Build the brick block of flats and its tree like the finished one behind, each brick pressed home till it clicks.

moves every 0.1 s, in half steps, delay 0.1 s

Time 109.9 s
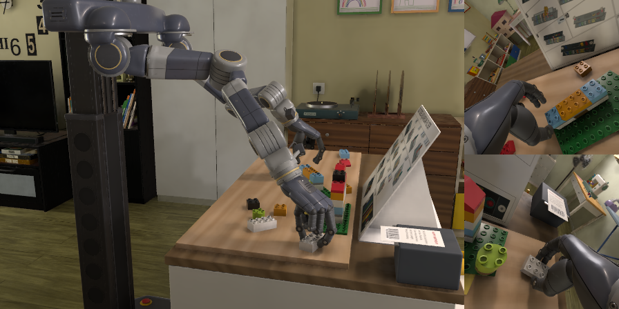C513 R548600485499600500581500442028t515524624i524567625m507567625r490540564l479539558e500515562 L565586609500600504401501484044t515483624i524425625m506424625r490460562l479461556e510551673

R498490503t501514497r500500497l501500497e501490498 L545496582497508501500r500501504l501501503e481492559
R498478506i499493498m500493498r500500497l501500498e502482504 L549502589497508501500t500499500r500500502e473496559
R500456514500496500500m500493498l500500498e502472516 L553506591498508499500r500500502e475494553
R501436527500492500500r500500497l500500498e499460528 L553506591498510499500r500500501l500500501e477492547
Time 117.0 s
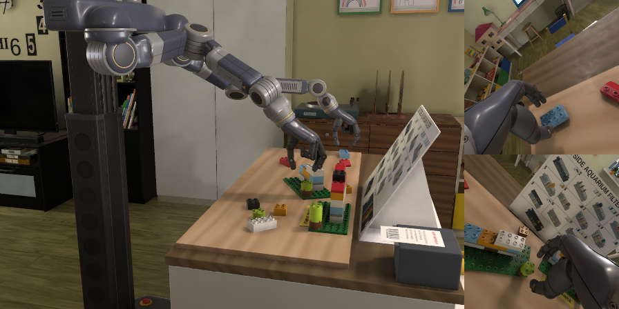C513 R550583558498600500597502476043t515517624i524576626m506576625r490540565l479538559e475496609 L610592683500600500400500509044t515482624i524424626m506424625r490460566l479462559e507537696

R456512428498536499500r500500502l500501501e505506496
R456512428500536500500r500500501e509504494
R454514427500538500500e515502488
R453514426500538500500
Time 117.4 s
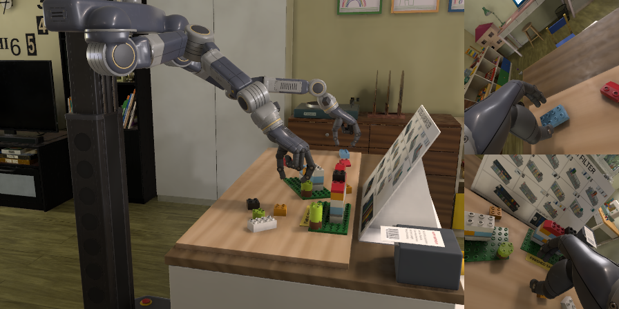C513 R541585543499600500587501450043t515517624i524576626m506576625r490540566l478539560e477497608 L610591684500600500400500509044t515482624i524424626m506424625r490460566l479462559e507537696

R454512427500536500500
R454514427498536499500
R454514427498538499500
R454512427500538500500e529492466
